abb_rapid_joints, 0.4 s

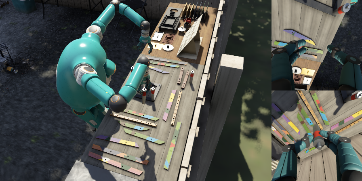R joints 80 76 -46 122 102 -102 25, 383 -239 1036, 0 1 -100, 76 65 1, 13, tips 0 -14 144, 12 15 146, -12 17 146. L joints 105 88 -99 113 -78 72 -145, 420 336 951, -1 0 -100, -99 12 1, 54, tips 0 36 145, 12 -36 146, -12 -35 146. Torso joints 469. Base. Camera 335 -1385 2134, 0 73 -69, 100 -2 -2
T_ROB_R: MoveAbsJ [80.0,75.6,-46.1,121.7,101.6,-101.7,25.3], vmax, fine, tool0;
T_ROB_R: g_MoveTo 13.0;
T_ROB_R: Set_thumb [0.0,-14.5,143.9];
T_ROB_R: Set_index [11.5,14.6,145.8];
T_ROB_R: Set_middle [-11.5,16.6,146.2];
T_ROB_L: MoveAbsJ [104.9,88.3,-99.4,112.9,-78.5,72.5,-144.7], vmax, fine, tool0;
T_ROB_L: g_MoveTo 54.2;
T_ROB_L: Set_thumb [0.0,35.9,144.9];
T_ROB_L: Set_index [11.5,-35.5,146.3];
T_ROB_L: Set_middle [-11.5,-35.2,146.5];
Set_torso [468.9];
Set_base [0.0,0.0,0.0];

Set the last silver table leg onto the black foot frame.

T_ROB_R: MoveAbsJ [80.2,75.5,-46.1,121.7,101.6,-101.8,25.4], vmax, fine, tool0;
T_ROB_R: g_MoveTo 0.0;
T_ROB_R: Set_thumb [0.0,14.1,127.2];
T_ROB_R: Set_index [11.5,-8.3,134.8];
T_ROB_R: Set_middle [-11.5,-10.3,133.2];
T_ROB_L: MoveAbsJ [104.8,88.4,-99.5,112.9,-78.5,72.4,-144.7], vmax, fine, tool0;
T_ROB_L: g_MoveTo 54.6;
T_ROB_L: Set_thumb [0.0,36.2,144.9];
T_ROB_L: Set_index [11.5,-35.9,146.4];
T_ROB_L: Set_middle [-11.5,-35.5,146.5];
Set_base [-8.0,48.9,-7.0];
